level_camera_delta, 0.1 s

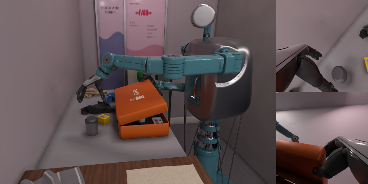R 38 384 1346, -57 19 -80, -27 -96 -4, 34, tips 15 22 124, 21 70 125, 4 71 125. L -224 351 943, 0 100 0, 100 0 -7, 96, tips 15 12 123, 21 -106 124, 4 -106 125. Base. Camera 1340, 0 31 95, 100 0 0

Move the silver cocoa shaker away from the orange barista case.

R500500501501500499485t500509499i500494499m500496499 L500500501500500500500 B500500500
